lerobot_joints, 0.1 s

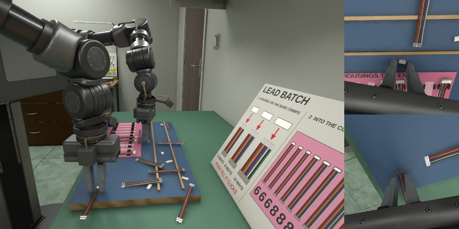R joints 105 32 -125 106 -60 5 -120, 507 -261 40, 0 0 -100, 98 19 0, 15. L joints 101 1 -120 86 -61 13 -1, 536 47 40, 0 0 -100, 7 -100 0, 20. Torso joints 643. Camera 750 -638 339, -16 95 -28, 98 18 2
{"right_j1.pos": 104.9, "right_j2.pos": 31.9, "right_j3.pos": -125.3, "right_j4.pos": 106.2, "right_j5.pos": -60.3, "right_j6.pos": 4.8, "right_j7.pos": -119.6, "right_grip.pos": 14, "left_j1.pos": 101.0, "left_j2.pos": 1.5, "left_j3.pos": -119.7, "left_j4.pos": 85.9, "left_j5.pos": -61.2, "left_j6.pos": 13.1, "left_j7.pos": -1.3, "left_grip.pos": 18, "t1.pos": 642.8}

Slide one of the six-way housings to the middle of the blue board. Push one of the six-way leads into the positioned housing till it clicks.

{"right_j1.pos": 103.1, "right_j2.pos": 32.3, "right_j3.pos": -123.9, "right_j4.pos": 105.8, "right_j5.pos": -61.3, "right_j6.pos": 3.6, "right_j7.pos": -120.2, "right_grip.pos": 14, "left_j1.pos": 100.2, "left_j2.pos": 1.5, "left_j3.pos": -120.1, "left_j4.pos": 85.6, "left_j5.pos": -60.7, "left_j6.pos": 12.3, "left_j7.pos": -1.4, "left_grip.pos": 18, "t1.pos": 643.8}
